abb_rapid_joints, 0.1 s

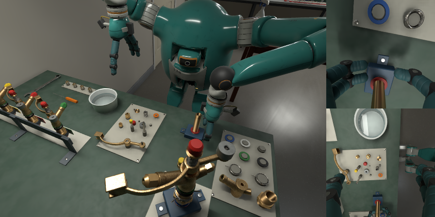R joints 147 73 -98 113 -57 88 64, 418 -163 248, -1 0 -100, -100 -1 1, 126, tips 0 -75 146, 12 74 147, -12 74 147. L joints 123 70 -106 119 -82 66 79, 441 180 41, 1 0 -100, 99 14 1, 41, tips 0 30 130, 12 -28 131, -12 -28 131. Torso joints 412. Base. Camera 881 174 537, -67 -27 -69, -39 92 2
T_ROB_R: MoveAbsJ [146.7,73.4,-98.2,112.7,-56.7,87.6,64.4], vmax, fine, tool0;
T_ROB_R: g_MoveTo 126.1;
T_ROB_R: Set_thumb [0.0,-74.9,145.6];
T_ROB_R: Set_index [11.5,73.6,146.7];
T_ROB_R: Set_middle [-11.5,73.6,146.7];
T_ROB_L: MoveAbsJ [123.2,69.6,-105.5,118.9,-82.3,65.9,78.6], vmax, fine, tool0;
T_ROB_L: g_MoveTo 41.1;
T_ROB_L: Set_thumb [0.0,30.2,129.8];
T_ROB_L: Set_index [11.5,-28.2,130.9];
T_ROB_L: Set_middle [-11.5,-27.8,130.7];
Set_torso [411.6];
Set_base [0.0,0.0,0.0];

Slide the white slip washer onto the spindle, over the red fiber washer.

T_ROB_R: MoveAbsJ [146.5,73.3,-98.3,112.7,-56.8,87.4,64.3], vmax, fine, tool0;
T_ROB_L: MoveAbsJ [122.5,77.7,-108.8,121.0,-83.8,64.8,81.7], vmax, fine, tool0;
T_ROB_L: g_MoveTo 41.4;
T_ROB_L: Set_thumb [0.0,29.8,129.9];
T_ROB_L: Set_index [11.5,-28.9,130.8];
T_ROB_L: Set_middle [-11.5,-28.4,130.6];
Set_torso [412.7];
